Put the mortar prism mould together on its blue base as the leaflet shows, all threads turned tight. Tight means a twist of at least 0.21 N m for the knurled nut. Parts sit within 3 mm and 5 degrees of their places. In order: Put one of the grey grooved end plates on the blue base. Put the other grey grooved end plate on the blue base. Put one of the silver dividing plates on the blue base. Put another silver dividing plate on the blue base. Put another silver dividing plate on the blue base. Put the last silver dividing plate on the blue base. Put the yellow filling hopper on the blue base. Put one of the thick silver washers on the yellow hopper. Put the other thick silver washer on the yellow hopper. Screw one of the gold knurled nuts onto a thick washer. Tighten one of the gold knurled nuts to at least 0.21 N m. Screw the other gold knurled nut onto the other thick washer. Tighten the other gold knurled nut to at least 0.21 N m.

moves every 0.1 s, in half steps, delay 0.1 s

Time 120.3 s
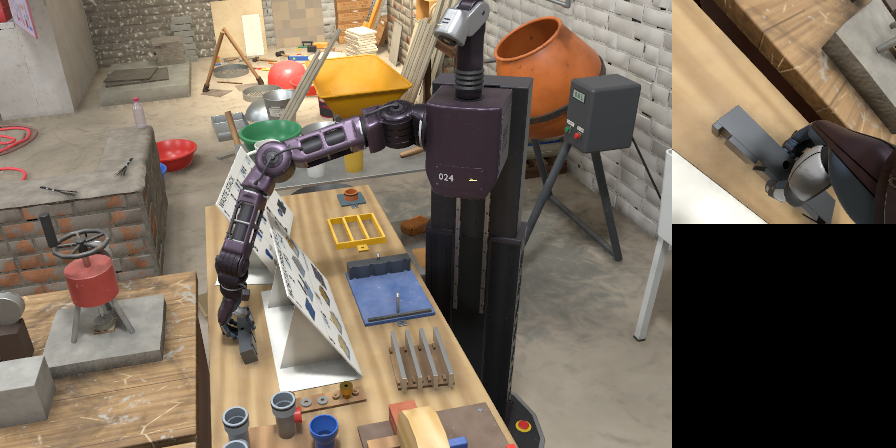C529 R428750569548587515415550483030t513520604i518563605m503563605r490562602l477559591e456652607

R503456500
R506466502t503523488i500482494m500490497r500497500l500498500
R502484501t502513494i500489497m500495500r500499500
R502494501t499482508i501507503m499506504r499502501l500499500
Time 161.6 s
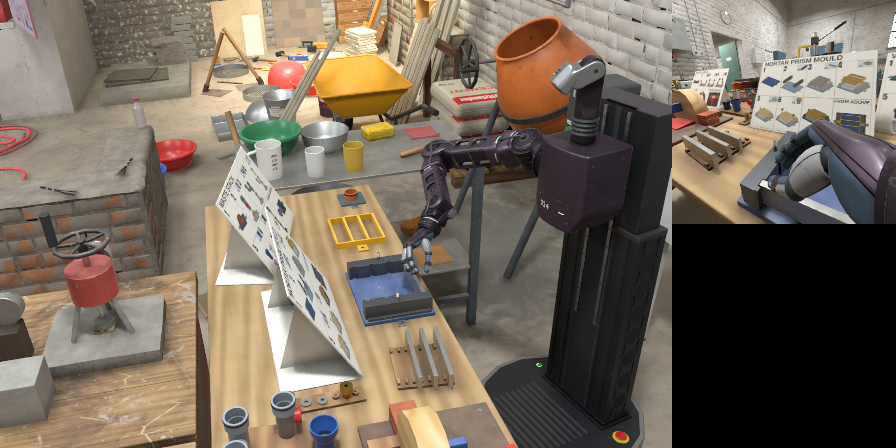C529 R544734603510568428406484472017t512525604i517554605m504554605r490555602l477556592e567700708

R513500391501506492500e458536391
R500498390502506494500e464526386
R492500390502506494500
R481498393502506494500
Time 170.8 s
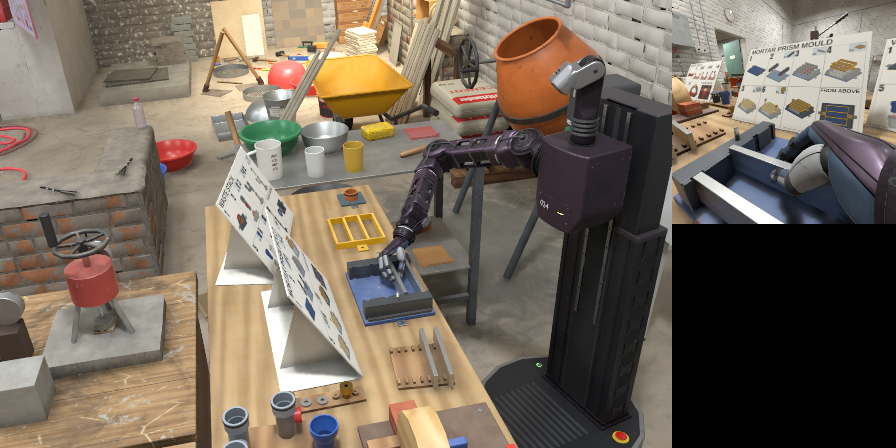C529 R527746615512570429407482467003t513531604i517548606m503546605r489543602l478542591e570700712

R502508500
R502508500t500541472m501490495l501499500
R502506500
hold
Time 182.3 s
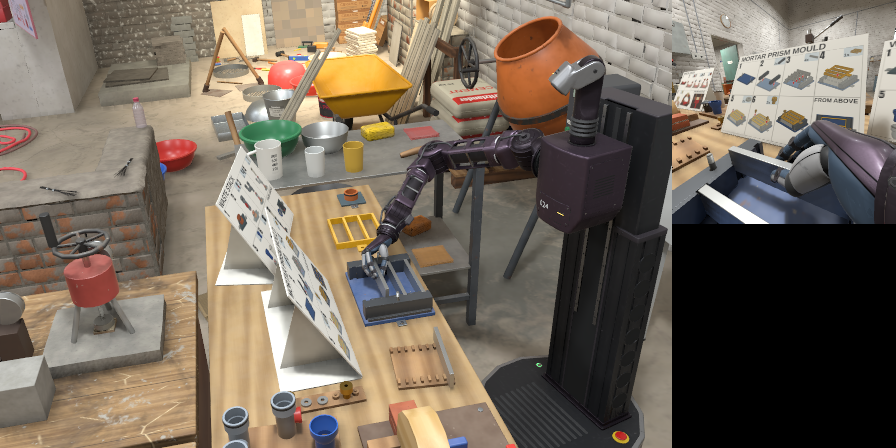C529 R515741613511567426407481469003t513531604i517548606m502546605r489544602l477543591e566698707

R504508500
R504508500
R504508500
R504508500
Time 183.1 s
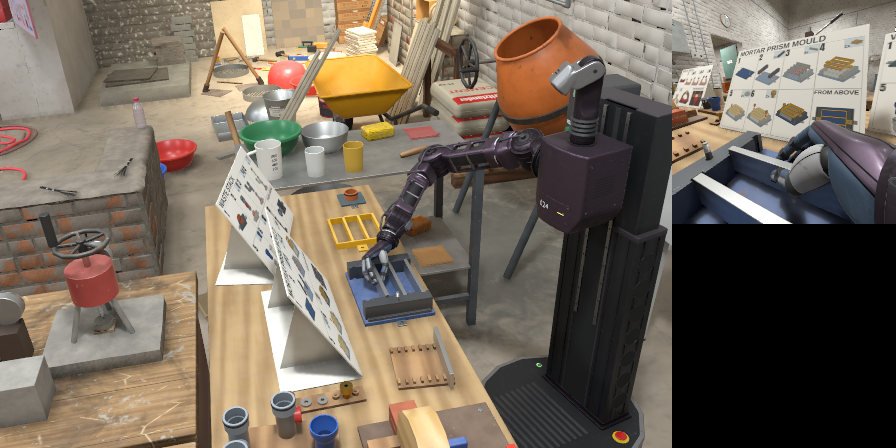C529 R515746613511567426407481469003t513532604i517548606m501546605r489544602l477543591e566701706

R504508500t502538475i498470482m503490495r502493497
R504512500
R502496500500500500500
hold
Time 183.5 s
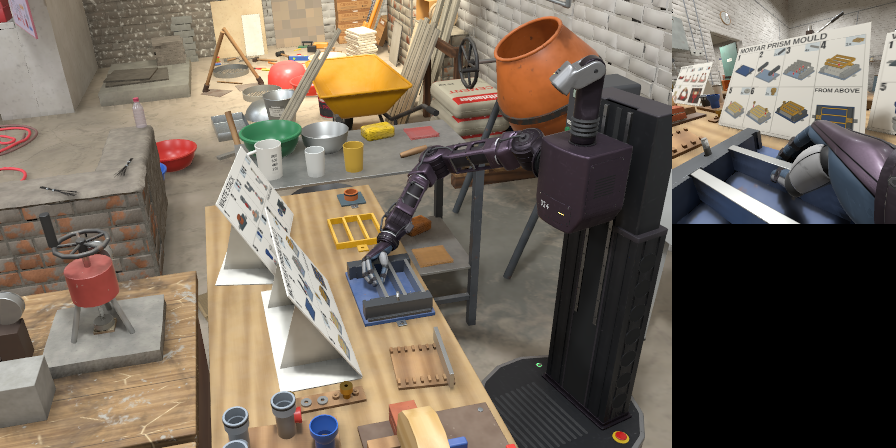C529 R515747613510568428407482469003t513532604i517548606m504547605r490544602l477543591e566702706

hold
hold
R504496500496500500500
hold
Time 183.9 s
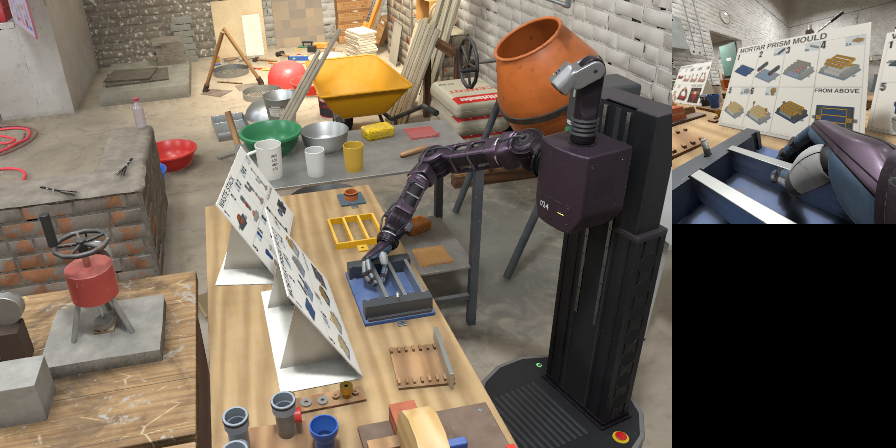C529 R515747613510568427406482470003t513531604i517548606m504547605r490544602l477543591e566702706

R504498500t501536478i498473484m500491495r500495497
Rt499518493i499487495m500496498r500497499
Rt500499500i500501500m500501500r500501500l500501500
Rt500498500i500503500m500502500r500503500l500502500
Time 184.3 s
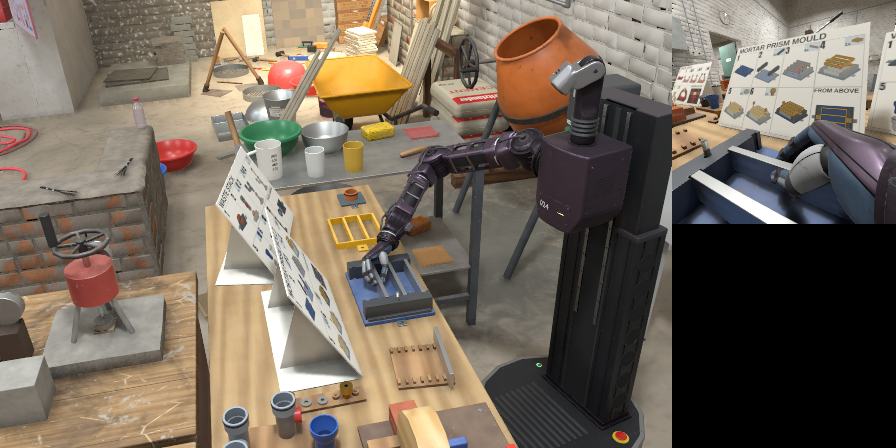C529 R515747613510568427406482470006t513530604i517549606m504548605r490545602l477543591e566702706

R504498500t500496500i500504500m500504500r500504500l499505500
Rt501494500i500505500m500507500r500509500l499509501
Rt500495500i500504499m499506500l499509501
Rt500498500i501501499m499503500l501508501
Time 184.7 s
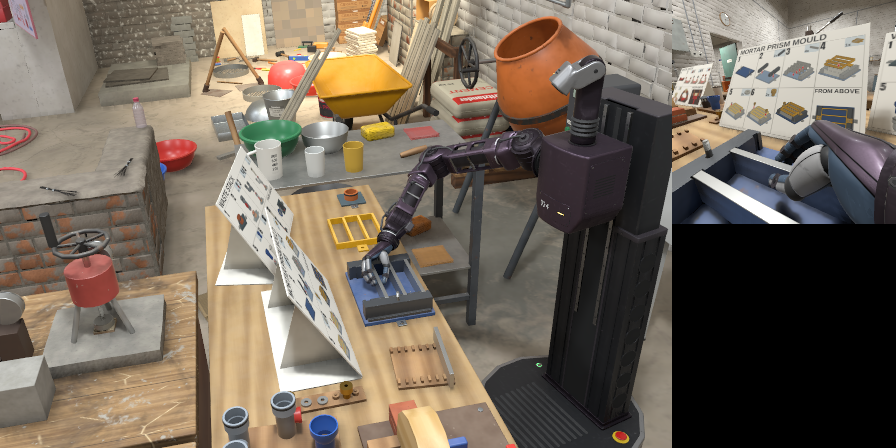C529 R515747613511567427407482469016t513525604i517554606m504553605r490551602l476550591e566702706

Rm499500500
R502488500i500499500
R502472500
R506446498
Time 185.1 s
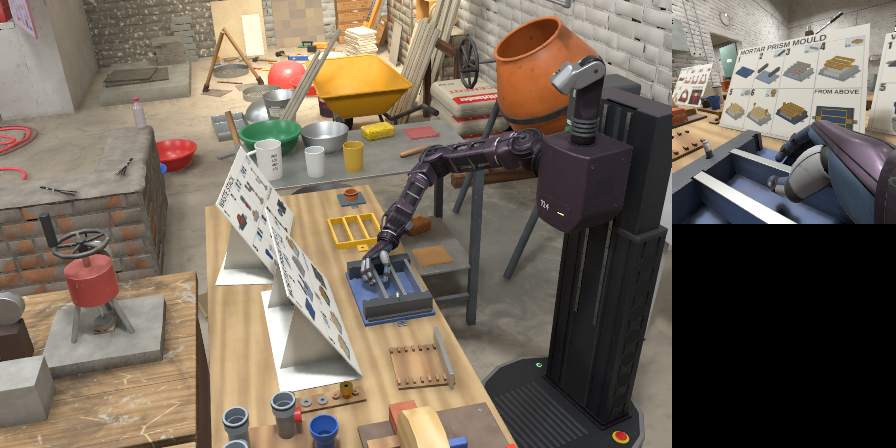C529 R515745613511567427407482470017t513524604i518554605m503554605r490555602l477556592e566701706

R511426491
R534426476500502496500
R563442456502502494500
R582466438502504494500
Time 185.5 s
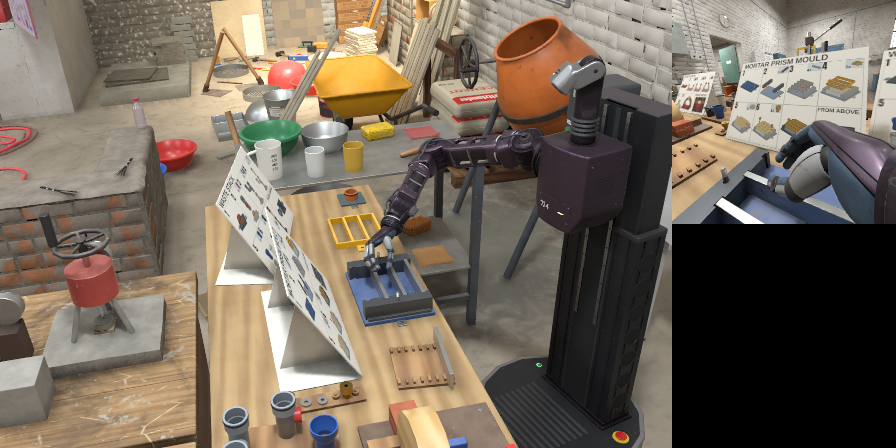C529 R519732610511567426406483471017t513524604i517554605m503554605r490555602l477556592e566696708

R583484426502504494500e490538467
R574496415502506494500e480544443
R563498401502506494500e472546420
R549500394502506494500e471546402
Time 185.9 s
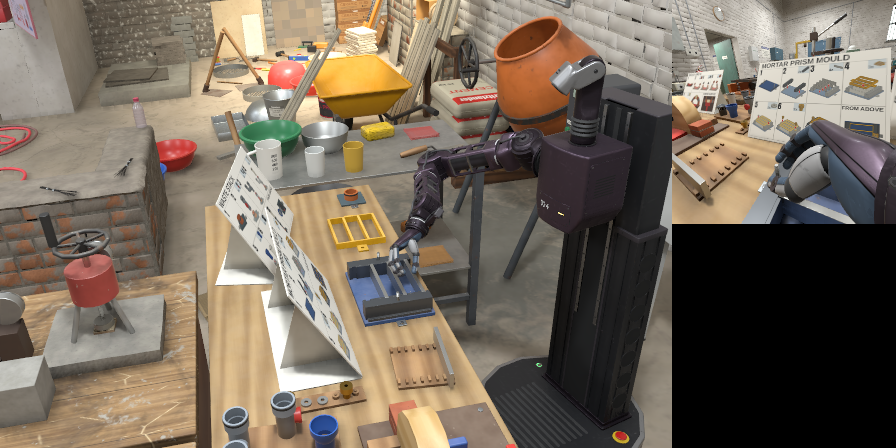C529 R535729595511567427404488474017t513524604i517554605m503554605r490555602l477556592e564703702

R538500389501504492500e472538392
R532500388501504492500e478532383
R528500388502504494500e486524381
R524498386504506494500e492518378
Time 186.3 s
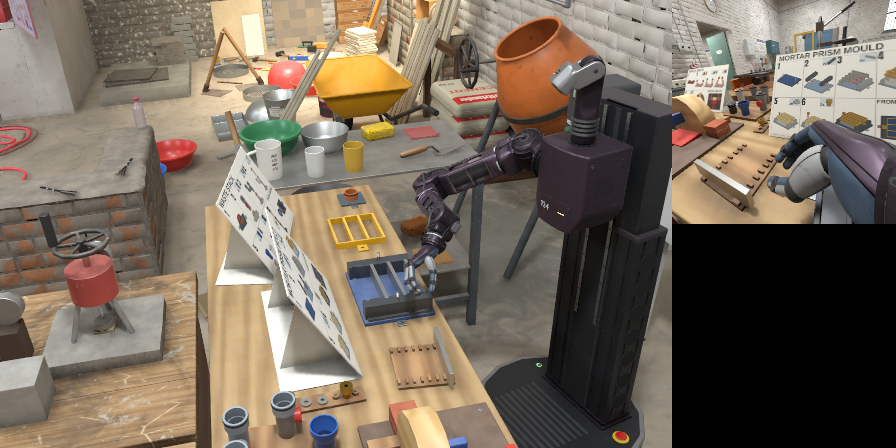C529 R542729573513567427403493477017t513524604i517554605m503554605r490555602l477556592e559712680

R522498386504506494500e500510378
R521500392502506494500e506506385
R519502400502504496500e513500397
R516514419502504496500e518504417
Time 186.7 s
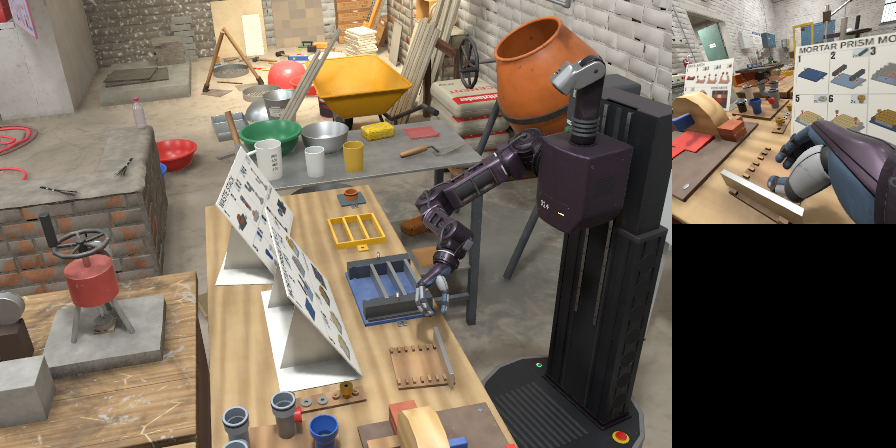C529 R547730549513568428402498481017t513524604i517554605m503554605r490555602l477556592e559714651

R514528439e520510440
R510538465500502498500
R505538484
R502524496
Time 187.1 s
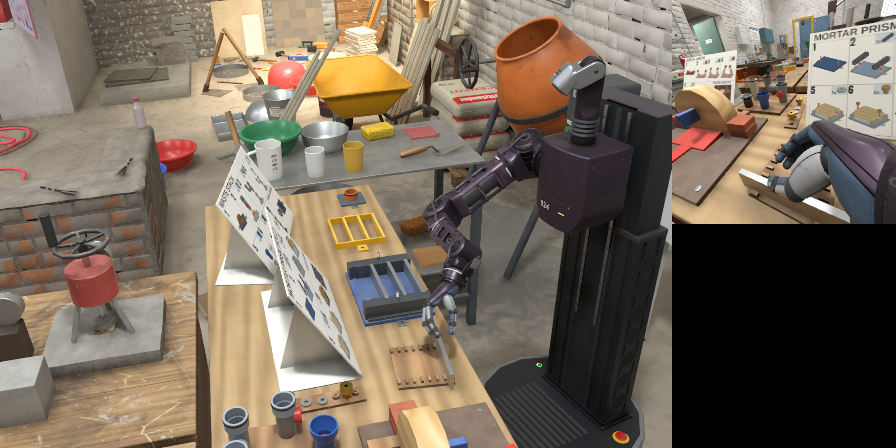C529 R549735540513569428402500482017t513524604i517554605m503554605r490555602l477556592e562716643

R502512500
hold
hold
hold
R500514500502500502500
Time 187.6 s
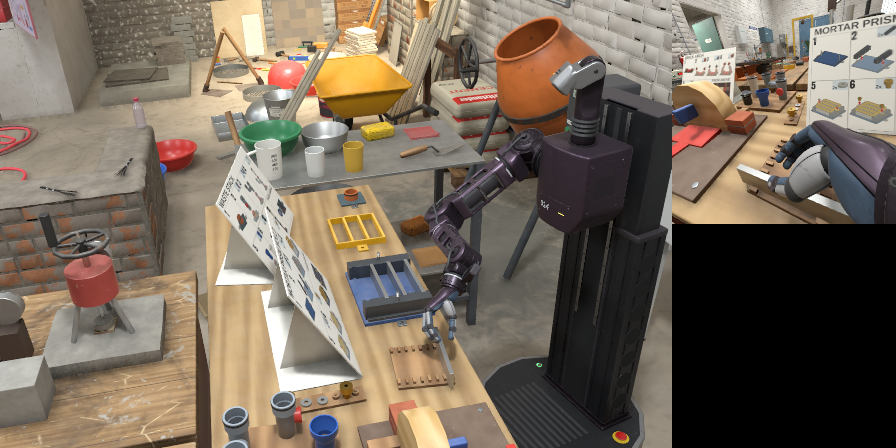C529 R549738540513568428402500482017t513524604i517554605m503554605r490555602l477556592e563718643

R498530498
R500542498
R500544500
R502538500
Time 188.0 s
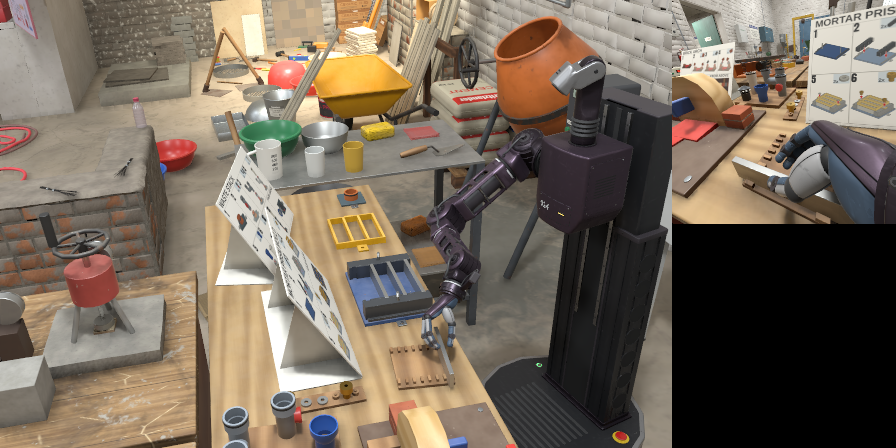C529 R548744539513569429402500482017t513524604i517554605m503554605r490555602l477556592e565720643

R502528500e504506500
R502514500
hold
hold
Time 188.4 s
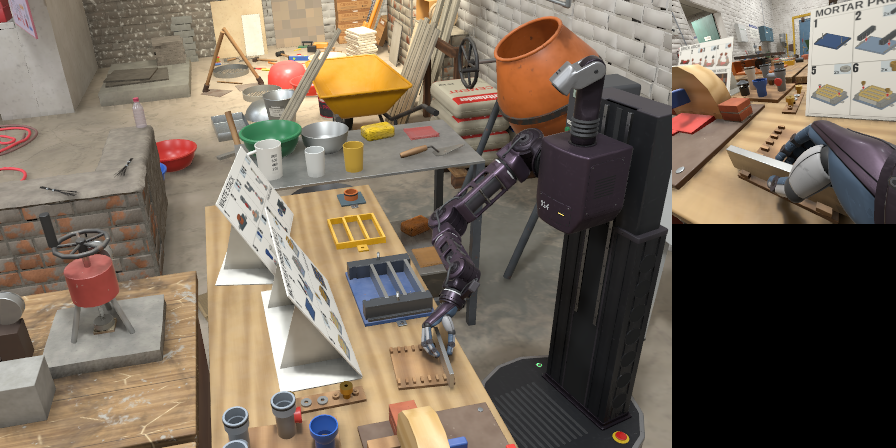C529 R548749540513569429402500482017t513524604i517554605m503554605r490555602l477556592e566722643

hold
Rt500504500i500496500m500495500r500495500l500495500
hold
Rt500504500i500495500m500495500r500495500l500494500
Rt500503500i500495500m500495500r500495500l500494500
Rt500503500i500495500m500495500r500495500l500494500
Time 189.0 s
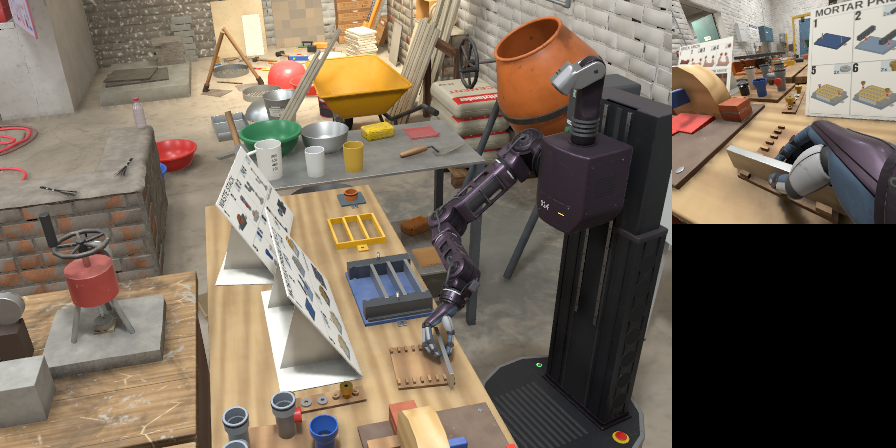C529 R548749540513569429402500482009t513528604i517550605m503549605r490550602l477551592e566722643

Rt500501500i500499500m500499500r500495500
Rt502518493i499491496m500496497
Rt505534481i499482491m501491494r500495498
Rt507542470i499476486m501488492r501492496
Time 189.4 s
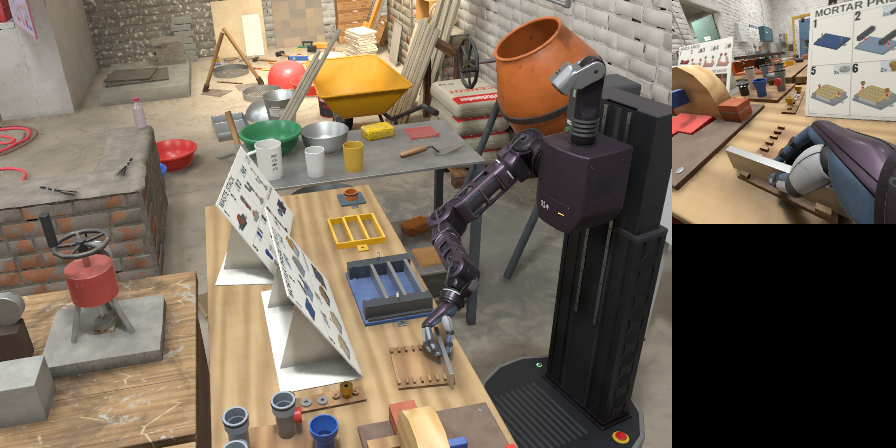C529 R548749540513569429402500482006t513529604i517548605m503547606r490546603l477545592e566722643

Rt506540472m501488493
R504490500t505539473i499473485m501487493l500499500
R502474500t504537474i499471484
R500452500500498502500
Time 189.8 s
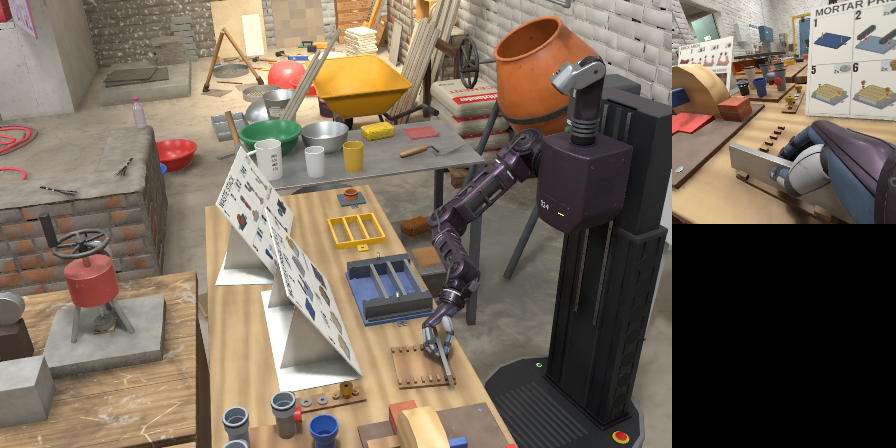C529 R548748540513569429402500482003t515533603i517550606m504547605r490544602l477544592e565721643

R496432502500496502500
R489430509498486502500
R475448518496476506500
R464472525495468508500e467460546
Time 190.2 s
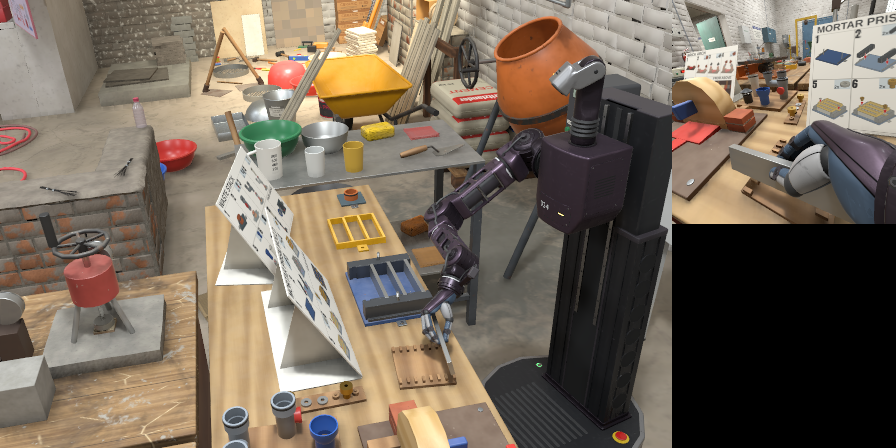C529 R547738540515569429402499478002t516533603i517549606m505547605r490543602l477544592e562717644

R462482527495464508500e467456546
R462484527493464509500t502537474e469450542
R466486524493464509500e470444532
R467486522495468508500e474438524
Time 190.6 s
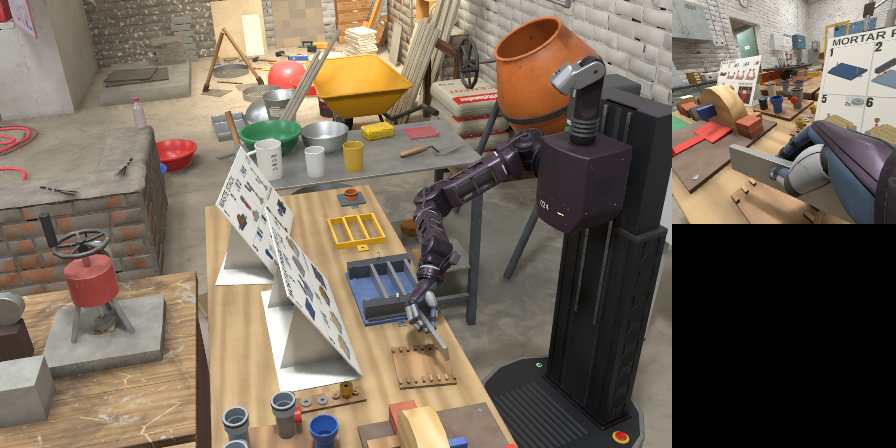C529 R540734545528568432411492456002t516533603i517549606m505547605r490543602l477544592e556708653

R471486518497472508500e475428510
R477488516496476506500e482438505
R479490513496482504500e488452499
R487492509496488504500t501537475e494474498
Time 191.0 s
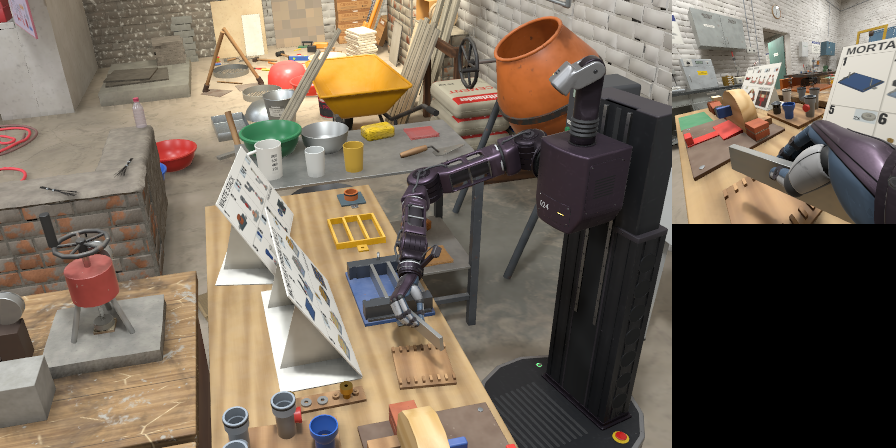C529 R534732549538567436422486439002t516533603i517549606m505547605r490543602l477544592e551696656

R494492504e496488496
hold
hold
hold
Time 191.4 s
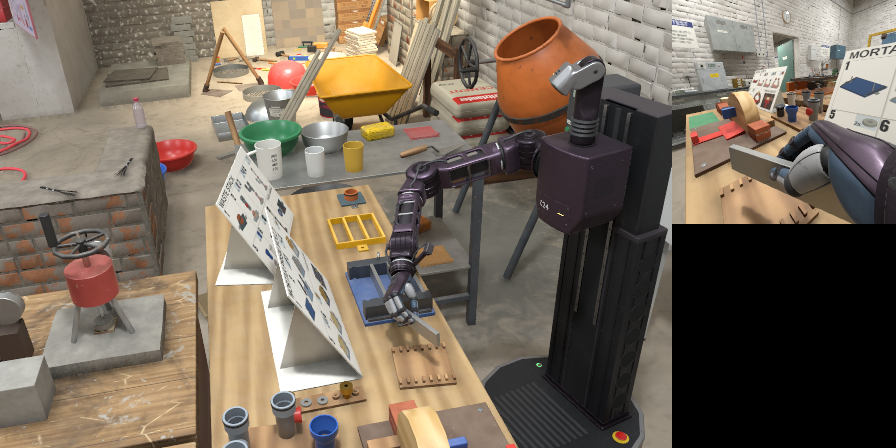C529 R532732550540567437426483435003t515533603i517549606m505547605r490543602l477544592e550692656

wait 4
Rt500537475i498471483
hold
hold
B500500496
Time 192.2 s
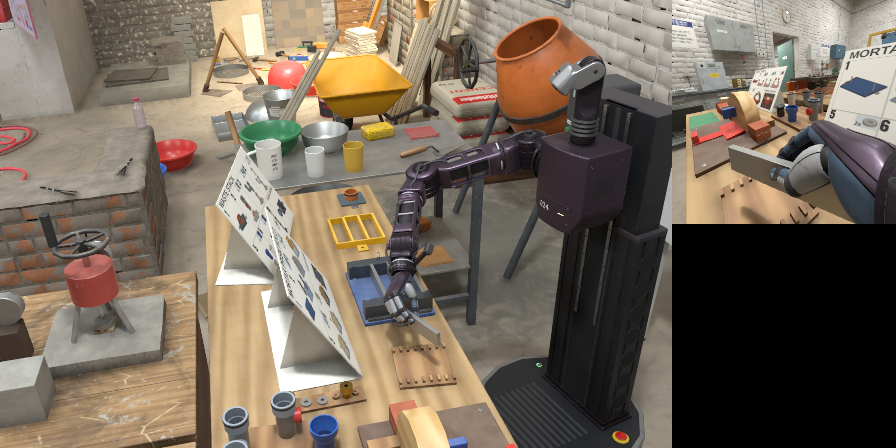C529 R532732550540567437426484435003t515532603i518549606m505547605r490543602l477544592e550692656

B502499485
B503498468
B505497452
R502496504 B506496439
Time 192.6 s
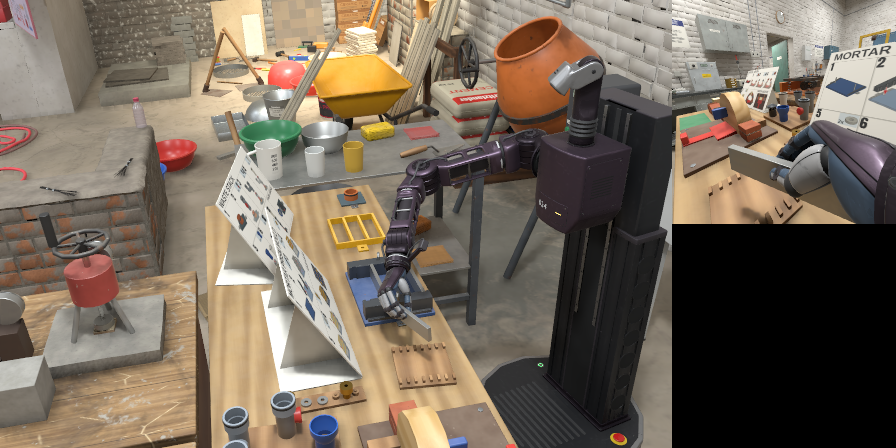C529 R526732558536567435422484440003t515532603i518549606m505547605r490543602l477544592e551692660

R504494501 B507495431
B507494427
Rt499537476 B506495429
B506495435
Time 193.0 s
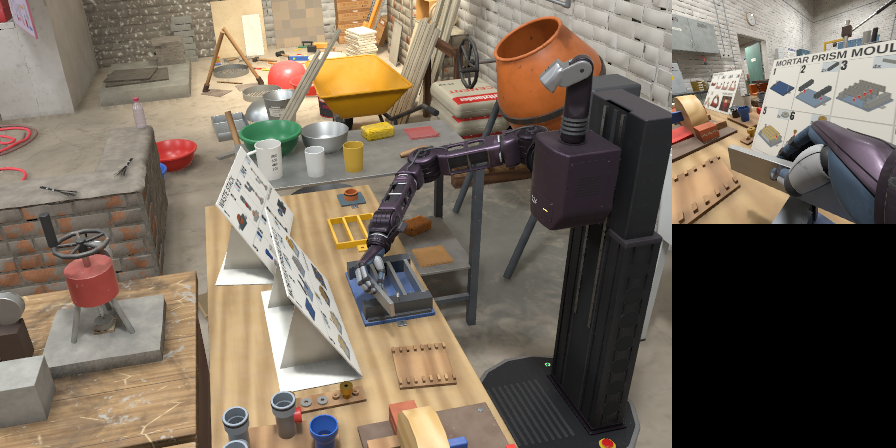C529 R509732590521567429411484458003t515532603i518549606m505547605r490544602l477544592e556692686

B505496445
B504497458
B502499474
Rt501539474i498473484
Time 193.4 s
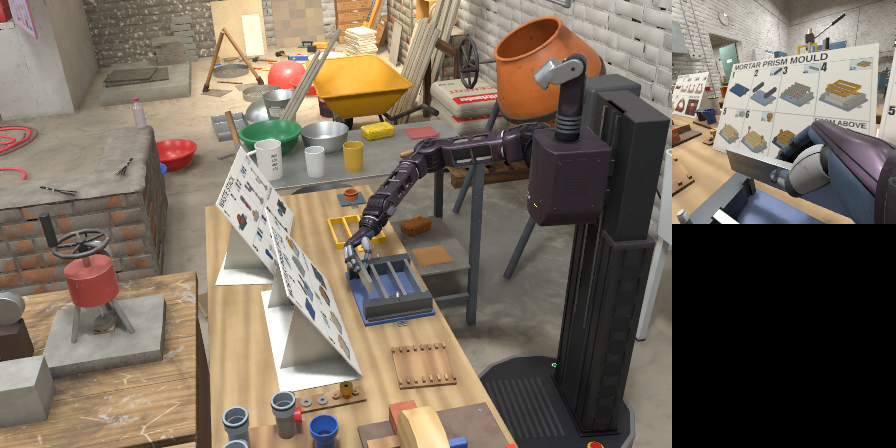C529 R503731610512567427406484470003t513531604i518548605m505546605r490544602l477544592e561692699

hold
hold
hold
hold
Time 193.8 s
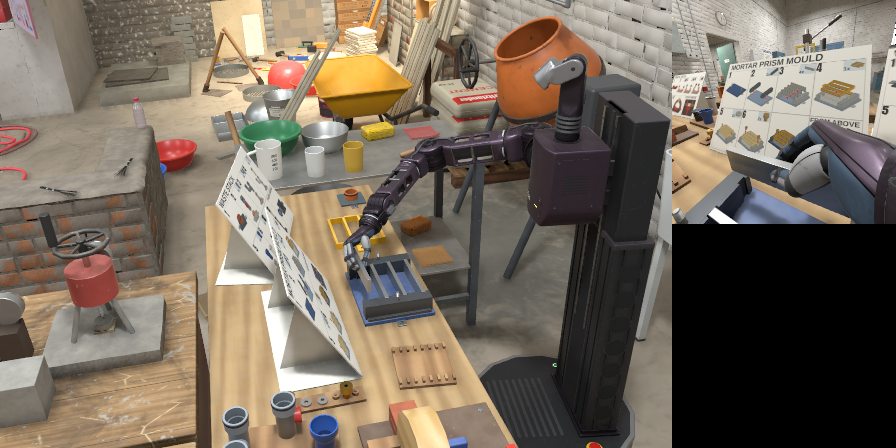C529 R503731610512567427406484470003t513531603i517548605m505546605r490544602l477544592e561692699

R504498498
R504502498504502500500
R503506501506502499500
R501506502506502499500
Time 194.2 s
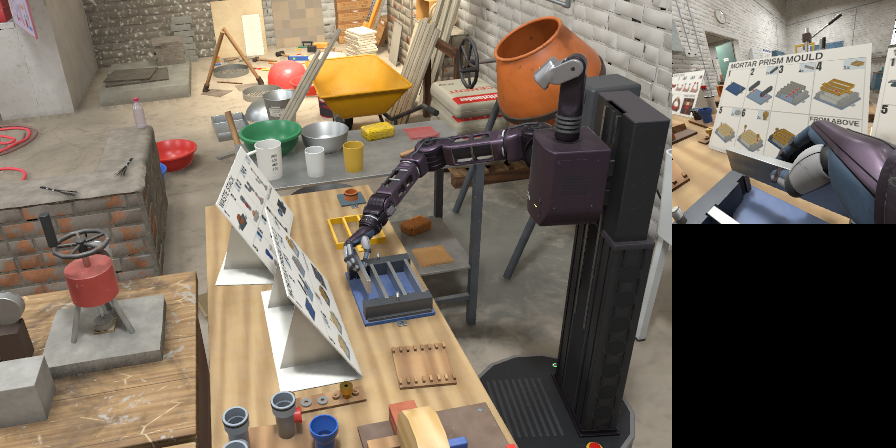C529 R503732610511568428406484470003t513531603i517548605m505546605r490544602l477544592e561692699

R501508502506502499500
R501506502508502498500
R503506501508502498500
R503506501
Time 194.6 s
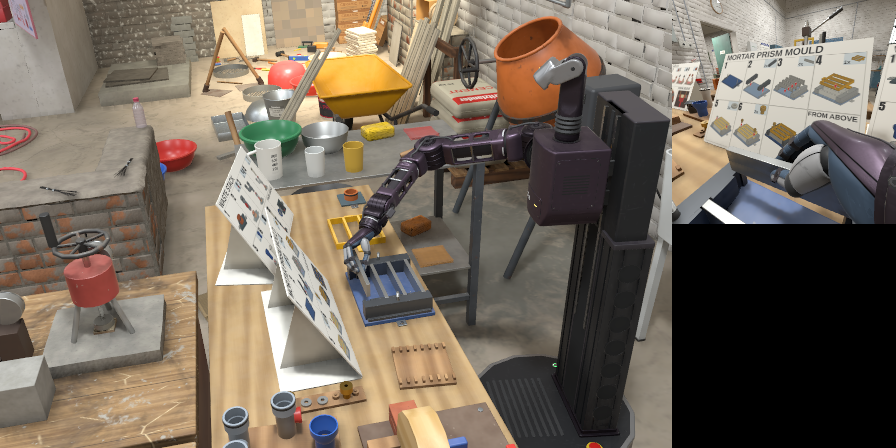C529 R503735610511572431405487471003t513531603i517548605m505546605r490544602l477544592e561690698

R503508501
R502508499502502499500
R504506498
R504504495503500501500
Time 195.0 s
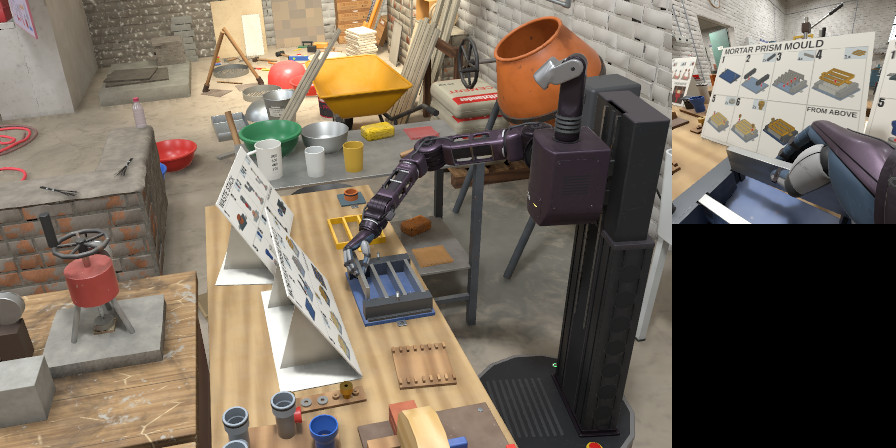C529 R502737611511573432405488472003t513531603i517548605m505546605r490544602l477544592e561690697

R505504493
R503504494498500501500
R503502496495500498500
R504502498493500499500
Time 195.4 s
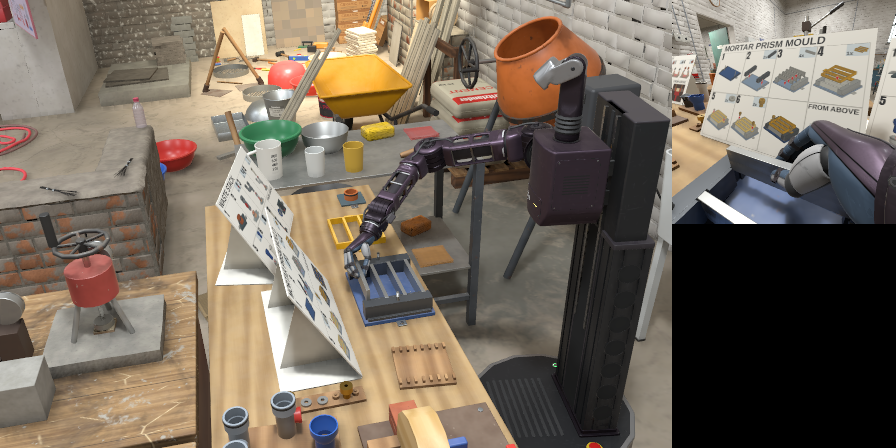C529 R503738610511572432405488472003t513531603i517548605m505547605r490544602l477544592e561691697

R502502499
R503504501496500500500
R503506501495500498500t502538475r501492496
R503508501
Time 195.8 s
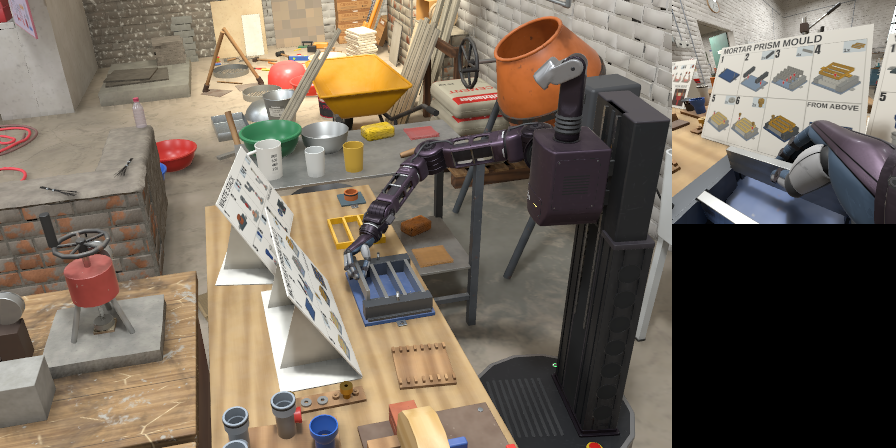C529 R503740610511570429405487472003t513531603i517548605m505547605r490545602l477544592e561693697

R502508499
R504508498
R504508498
R504508498
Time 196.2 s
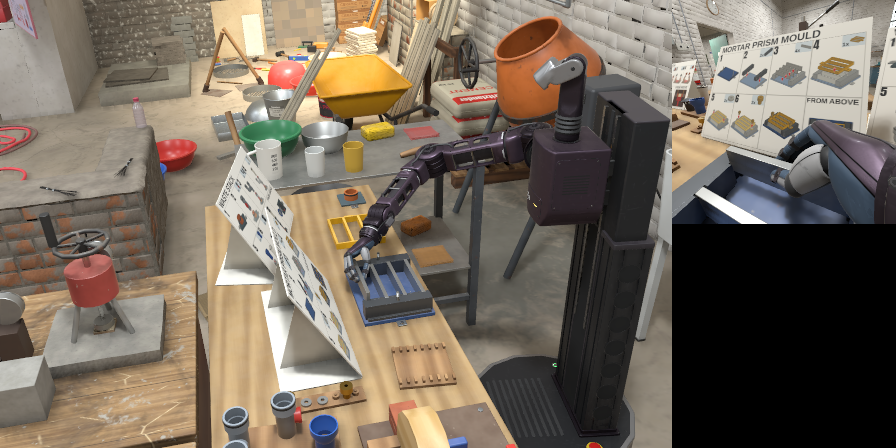C529 R503742610512569428405488472003t513531603i517548605m505547605r489544602l477544592e562696697

R504510498
R504508498
R504508498
R504508498
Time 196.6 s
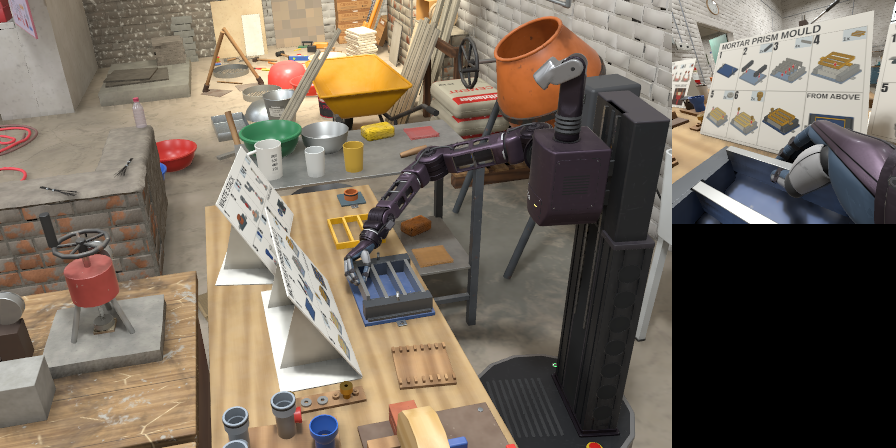C529 R503744610512569428405487472003t513531603i517548605m505547605r489544602l477544592e562699696

R504510498
R504510498
R503508501
R503508501
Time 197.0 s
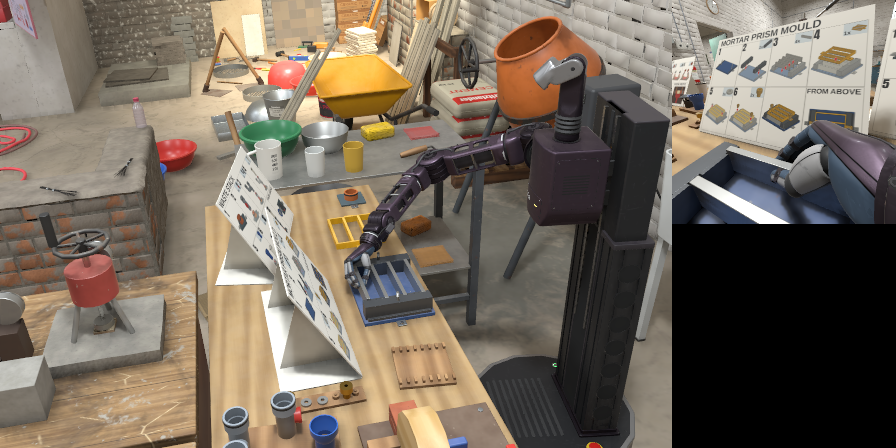C529 R503747610512569428405488472003t513531603i517548605m505547605r489544602l477544592e563700696

R504510498
R504506498
R504502500500500500500
Rr502491496l501499499
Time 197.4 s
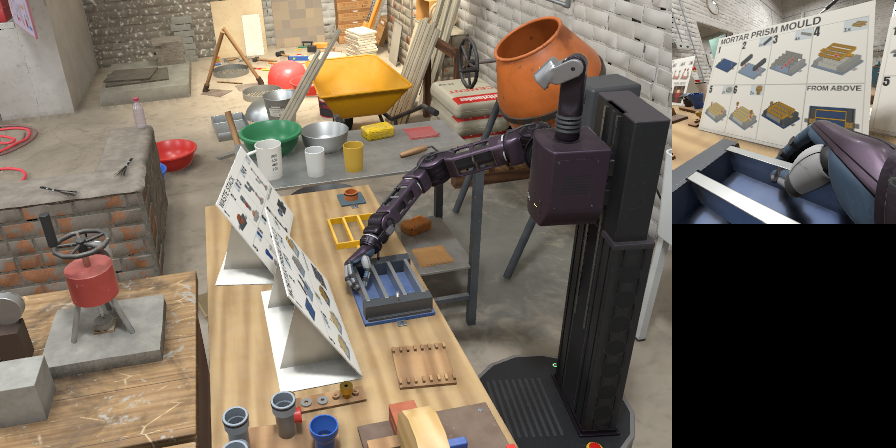C529 R503748610512568428405487472003t513531603i517548605m505547605r489544602l477544592e563703695

hold
Rr501492496l501497499
R502496499500500500500
hold
hold
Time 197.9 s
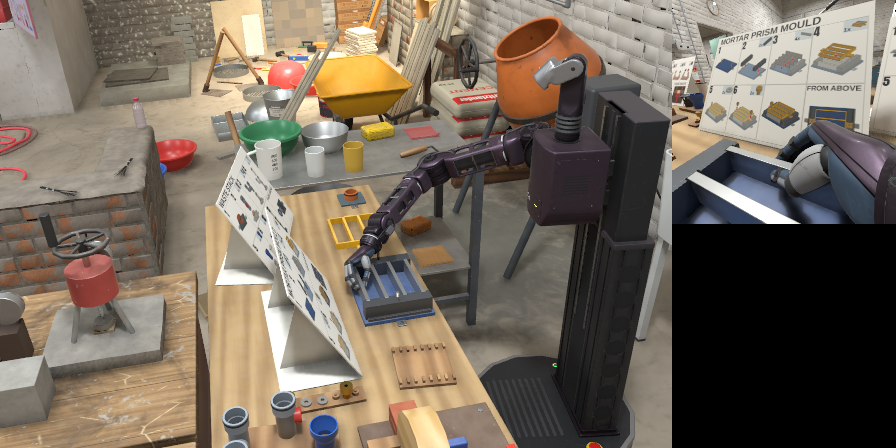C529 R503748610512568428405487472003t513531603i517548605m505546605r490544602l477543592e563703695

hold
R504500498t501531484i499479489m499490495r501494497l501499500
Rt499511496i500492497m499497499r500498499
Rt500499500i500501500m501501500r500501500l500501500
Rt500497500i500503500m501503500r500503500l500503500
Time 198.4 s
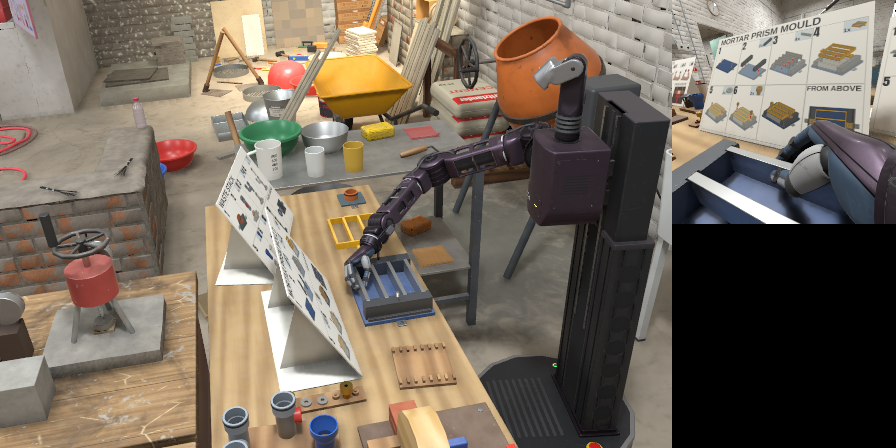C529 R503748610512568428405487472004t513530604i517548605m503547605r490545602l477543592e563703695

Rt500496500i500505500m501505500r500505500l500505500
Rt499495500i500505500m500506500r500507500l500512500
Rm499504500r500507500l500509500
Ri500501500l500506500
